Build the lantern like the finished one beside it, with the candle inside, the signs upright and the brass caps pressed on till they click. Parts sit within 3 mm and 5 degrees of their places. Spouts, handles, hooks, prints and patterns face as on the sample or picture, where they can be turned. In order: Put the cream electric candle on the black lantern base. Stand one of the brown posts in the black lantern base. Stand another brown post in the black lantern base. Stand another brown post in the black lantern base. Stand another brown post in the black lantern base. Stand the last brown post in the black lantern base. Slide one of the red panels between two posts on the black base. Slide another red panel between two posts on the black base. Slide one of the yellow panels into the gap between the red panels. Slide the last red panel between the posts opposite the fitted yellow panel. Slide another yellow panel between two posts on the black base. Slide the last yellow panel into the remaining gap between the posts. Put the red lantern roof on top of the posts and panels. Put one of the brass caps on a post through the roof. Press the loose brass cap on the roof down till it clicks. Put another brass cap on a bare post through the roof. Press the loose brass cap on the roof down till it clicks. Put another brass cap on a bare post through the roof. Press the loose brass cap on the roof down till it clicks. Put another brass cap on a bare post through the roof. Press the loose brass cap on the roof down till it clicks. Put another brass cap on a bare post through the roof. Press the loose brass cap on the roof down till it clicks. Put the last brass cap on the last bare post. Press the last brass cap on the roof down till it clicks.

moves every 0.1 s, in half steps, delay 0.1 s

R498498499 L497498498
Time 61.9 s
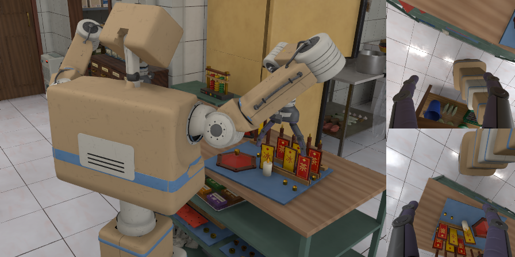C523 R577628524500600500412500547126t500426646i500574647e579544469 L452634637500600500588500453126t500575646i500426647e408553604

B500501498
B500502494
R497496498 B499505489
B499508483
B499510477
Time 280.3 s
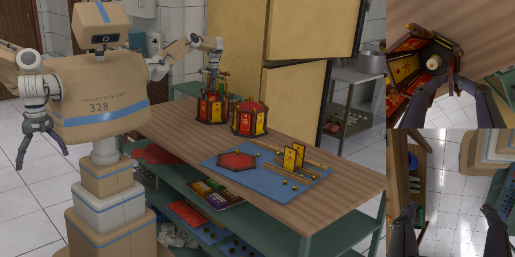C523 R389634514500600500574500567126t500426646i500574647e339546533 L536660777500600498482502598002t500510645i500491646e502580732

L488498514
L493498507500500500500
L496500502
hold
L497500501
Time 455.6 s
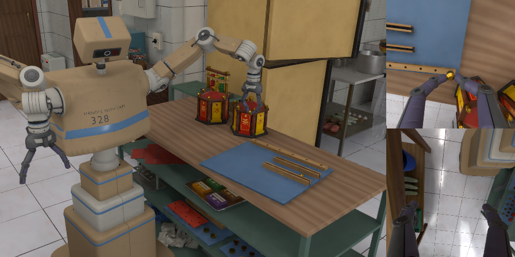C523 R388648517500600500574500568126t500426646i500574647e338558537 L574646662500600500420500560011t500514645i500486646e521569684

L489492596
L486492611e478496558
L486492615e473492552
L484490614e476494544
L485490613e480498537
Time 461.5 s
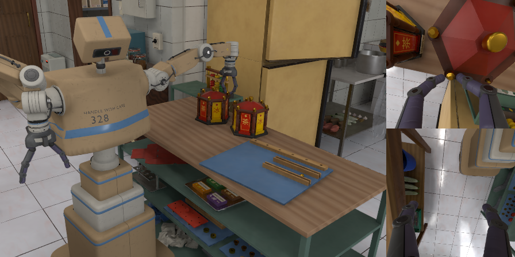C523 R388648517500600500574500568126t500426646i500574647e338558537 L558655766500600500420500560021t500519646i500481646e517591720

L495476497
L495474497
L497480498
L496490499
hold
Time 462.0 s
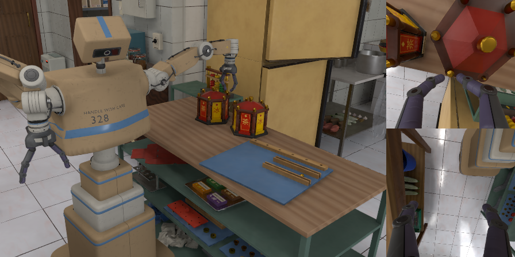C523 R388648517500600500574500568126t500426646i500574647e338558537 L558650766500600500420500560022t500520646i500481646e517588719

hold
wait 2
Lt500496500i500504500
L498498499
L498500499
L497500501t500496500i500504500
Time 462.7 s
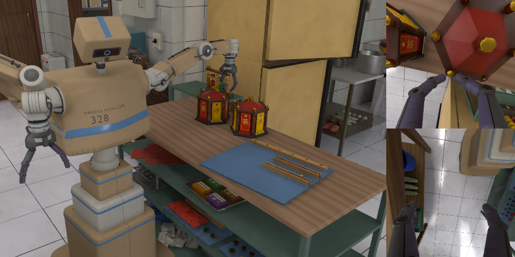C523 R388648517500600500574500568126t500426646i500574647e338558537 L558650766500600500420500560016t500516646i500484646e517588719

Lt500496500i500504500
Lt500496500i500504500
Lt500496500i500504500
Lt500496500i500504500
Lt500496500i500504500
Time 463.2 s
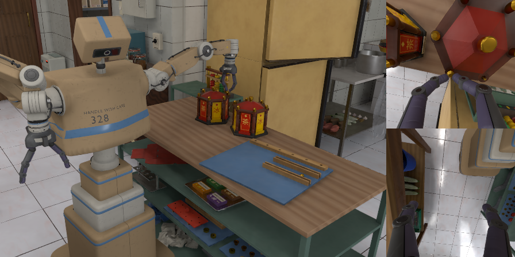C523 R388648517500600500574500568126t500426646i500574647e338558537 L558651766500600500420500560005t500511646i500489646e517588719

Lt500496500i500504500
L497502501t500496500i500504500
L497508501i500504500
L496512499t500496498i500507497
L496516499t500495497i500508496
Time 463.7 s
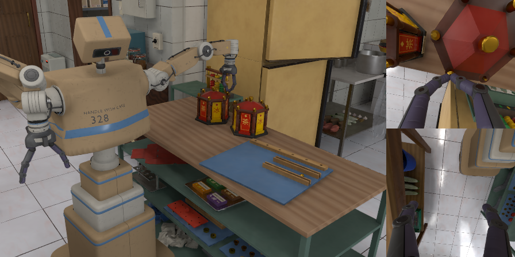C523 R388648517500600500574500568126t500426646i500574647e338558537 L558652766500600500420500560000t500507646i500492647e517589719

L497522501t500495498
L497526501i500508497
hold
hold
L499524502
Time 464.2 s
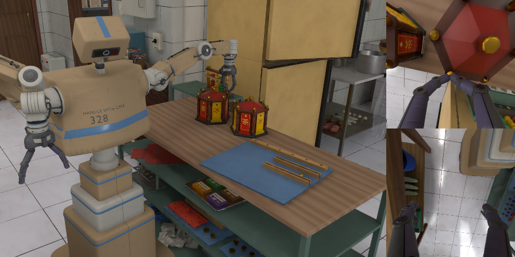C523 R387648517500600500574500568126t500426646i500574647e338558537 L558652765501600501420500560000t500506645i500492645e517589720

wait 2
L499508502t500497499i500507498
L499496502t500504500i500500499
L499496502t500511501i500493501
L497498501t500513501i500490501
L496502499t500512501
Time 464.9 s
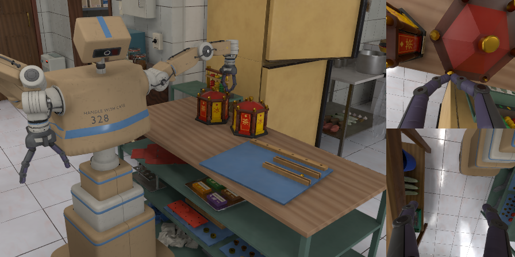C523 R388648517500600500574500568126t500426646i500574647e338558537 L558652766500600500420500560001t500509645i500491645e517589719

L496504499t500505500
L497508501t500501500i500497500
L498510499
L498508499
L497506501
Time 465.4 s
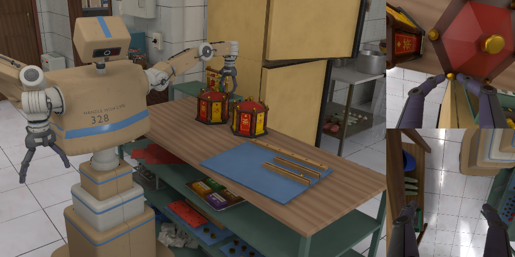C523 R388648517500600500574500568126t500426646i500574647e338558537 L558655766500600500420500560021t500520646i500482647e517590720

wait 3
Lt500498499i500503499
Lt500497499
Lt500496500i500503500
Lt500499500i500502500
Lt500499500i500502500
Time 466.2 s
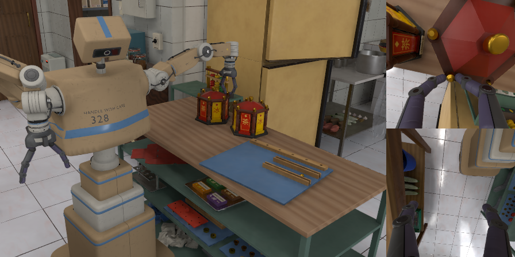C523 R388648517500600500574500568126t500426646i500574647e338558537 L558656766500600500420500560016t500516646i500484646e517590720

Lt500499499i500503499
L496496499
L496492499
L498488499
L497486501
L497488501
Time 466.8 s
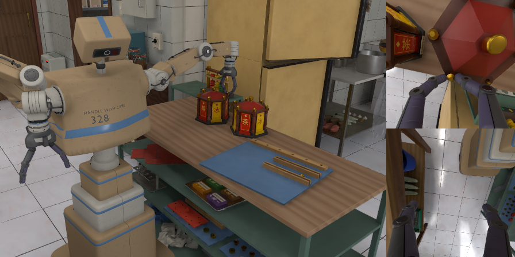C523 R388648517500600500574500568126t500426646i500574647e338558537 L558655766500600500420500560015t500516645i500485646e517590720

hold
Lt500499500
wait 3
L496480499i500501500
L496458499t500503501i500497501
L497430501t500507501i500493501
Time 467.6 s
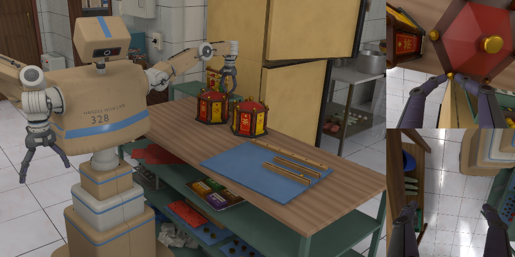C523 R388648517500600500574500568126t500426646i500574647e338558537 L558653766500600500420500560012t500515645i500486646e517589719

L498414499t500508501i500491501
L497426498t500505500
L496450499
L496474502i500499500
L497490501
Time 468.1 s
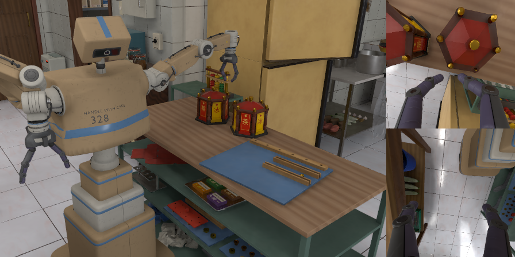C523 R388648517500600500574500568126t500426646i500574647e338558537 L558635765500600500420500560028t500523646i500478647e517585717

hold
hold
hold
B503500500
B510499500
B517498500
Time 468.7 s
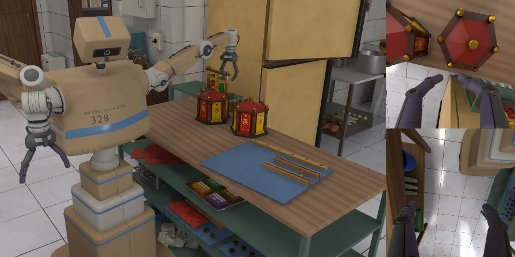C523 R388648517500600500574500568126t500426646i500574647e338558537 L558634765500600500420500560028t500523646i500477647e517585717

B524498500
B530497500
B536497500
B541496500
B546496499
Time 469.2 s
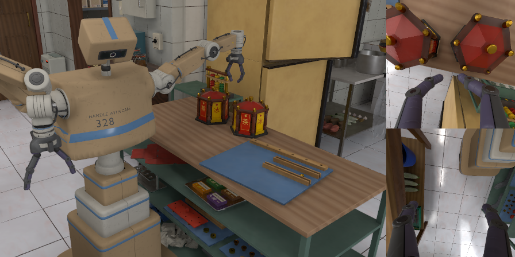C523 R396648506500600500574500568126t500426646i500574647e347558526 L566635754500600500420500560028t500523646i500477647e526585706

B548496499
B551495500
B551495500
B553495500
B550495500
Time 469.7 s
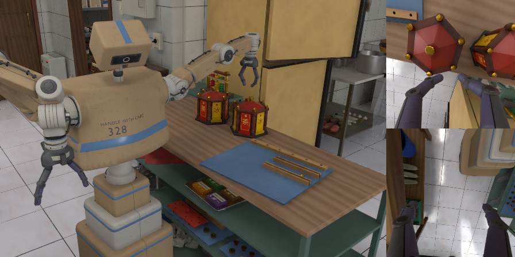C523 R412648485500600500574500568126t500426646i500574647e363558505 L583635733500600500420500560028t500523646i500477647e542585685

B549495500
B547496499
B542497499
B538497500
B533497500
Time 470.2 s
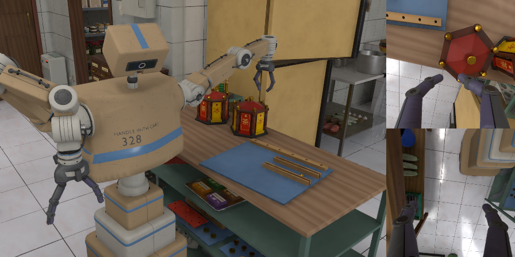C523 R428648464500600500574500568126t500426646i500574647e378558485 L599635712500600500420500561028t500523646i500477647e558585664

B526497500
B519498500
B513499500
hold
hold
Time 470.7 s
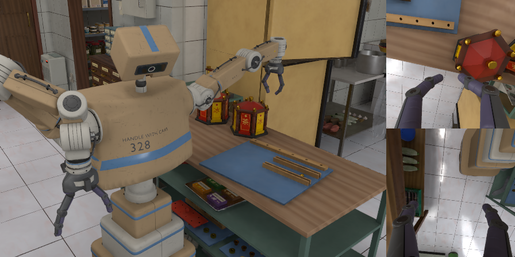C523 R436648454500600500574500568126t500426646i500574647e386558474 L607634702500600500420500560028t500523646i500477647e565585654

hold
hold
hold
hold
hold
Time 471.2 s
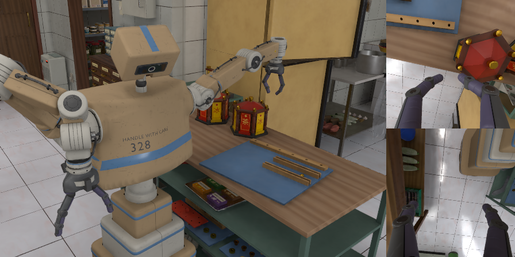C523 R436648454500600500574500568126t500426646i500574647e386558474 L607635702500600500420500561028t500523646i500477647e566585654

hold
L498502484
L502510465
L504520436500502500500
L506530412500504500500
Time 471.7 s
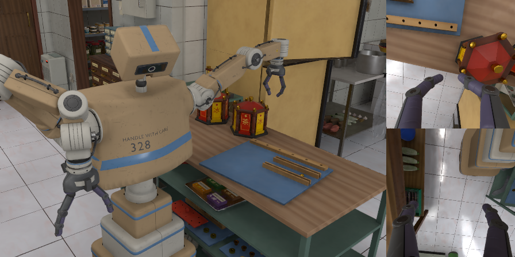C523 R436648454500600500574500568126t500426646i500574647e386558474 L608637697500600500420500561028t500523646i500477647e566582651

L504534397500506500500e462448499
L503534394499506502500e455456513
L505532395500506500500e466474516
L508534395e481492514
L508536395498504499500e495504511
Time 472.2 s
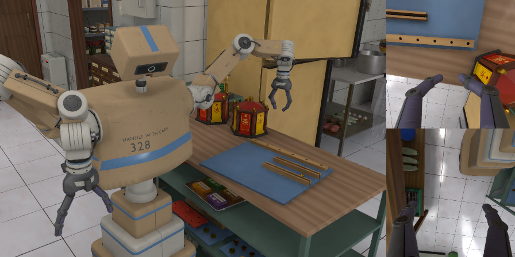C523 R436648454500600500574500568126t500426646i500574647e386558474 L610646669500600501424499564028t500523646i500477647e557571651

L507536396498506499500
L506534398498506499500
L506536393497504501500
L508536395497504501500
L507536396497504501500
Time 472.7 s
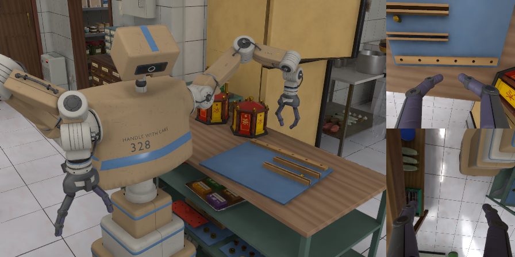C523 R436648454500600500574500568126t500426646i500574647e386558474 L613657641500600501426499568028t500523646i500477647e559573651

L507536396498504499500
L507534399498506499500
L508536397
L508536397498504499500
L508534397498506499500
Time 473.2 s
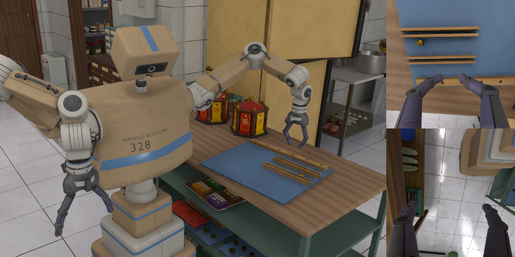C523 R436648454500600500574500568126t500426646i500574647e386558474 L616667613500600501429499570028t500523646i500477647e570578640

L507536396
L506538405497504501500
L507542418497504501500
L504540447
L501532477498502499500
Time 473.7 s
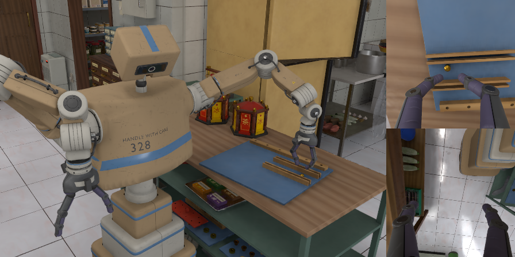C523 R436648454500600500574500568126t500426646i500574647e386558474 L618679588500600501432499573028t500523646i500477647e578582620

L501516496
hold
hold
hold
hold
hold
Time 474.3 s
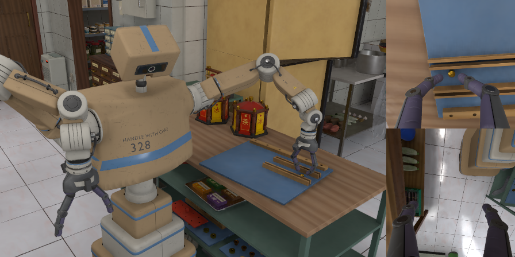C523 R436648454500600500574500568126t500426646i500574647e386558474 L619682586500600500432500574028t500523646i500477647e580584617

hold
hold
hold
L499496502
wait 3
L499510504
L502522508
L500528507
L499526504
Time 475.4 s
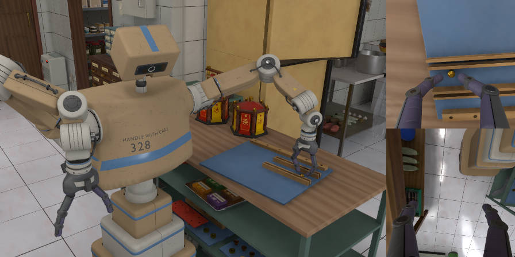C523 R436648454500600500574500568126t500426646i500574647e386558474 L619685587500600500432500574028t500523646i500477647e580586617

L499516502
hold
hold
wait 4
Lt500490500i500510500
Lt500497500i500505499
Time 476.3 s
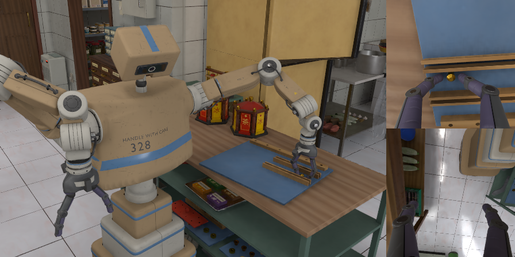C523 R436648454500600500574500568126t500426646i500574647e386558474 L619689587500600500432500574028t500523646i500478647e581588617

Lt500494498i500511497
Lt500492497i500514495
Lt500491497
hold
L497488501
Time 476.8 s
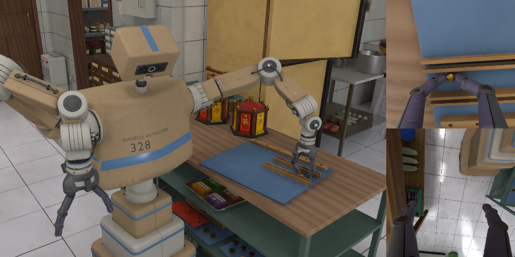C523 R436648454500600500574500568126t500426646i500574647e386558474 L619689587500600500432500574012t500515645i500487645e581588617

L497472501
L497446501
L497416501
L497398501
L497388501
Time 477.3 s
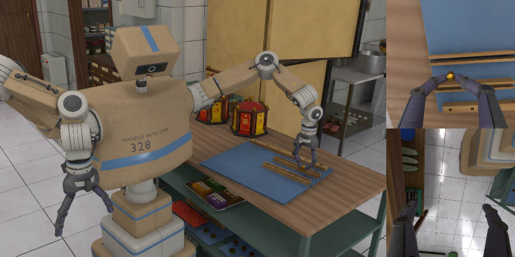C523 R436648454500600500574500568126t500426646i500574647e386558474 L619675587500600500432500574012t500515645i500487645e579583619

L497390501
L497392501
L497410501
L497434501
L499462502
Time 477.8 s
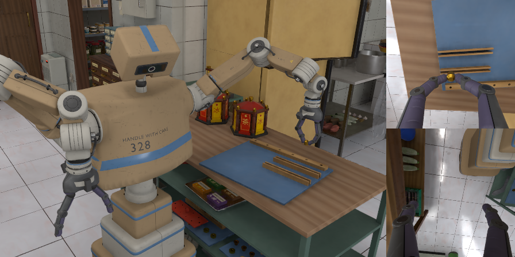C523 R436648454500600500574500568126t500426646i500574647e386558474 L619649587500600500432501574012t500515645i500487645e571569617

L499484502
hold
L497498501
hold
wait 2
B498500500
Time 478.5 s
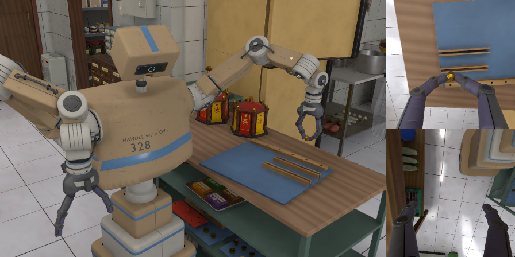C523 R436648454500600500574500568126t500426646i500574647e386558474 L619646587500600500432500574012t500515645i500487645e570567615

B490501500
B479501500
B467502500
B457503500
B449503500
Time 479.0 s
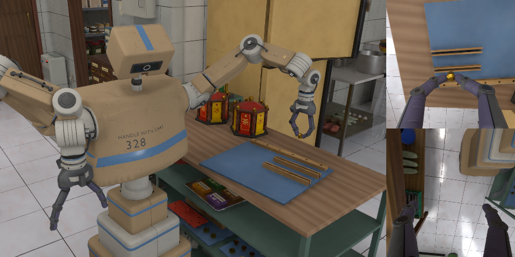C523 R429648462500600500574500568126t500426646i500574647e380558481 L612646596500600500432500574012t500515645i500487645e564567622

B441503500
B437504500
B434504501
B434504501
B434504500
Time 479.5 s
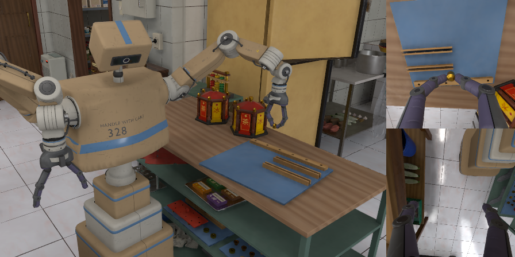C523 R408648488500600500574500568126t500426646i500574647e360558505 L592646622500600500432500574012t500515645i500487645e544567646

B438504500
B443504500
B452503500
L501498498 B461502500
B470502500
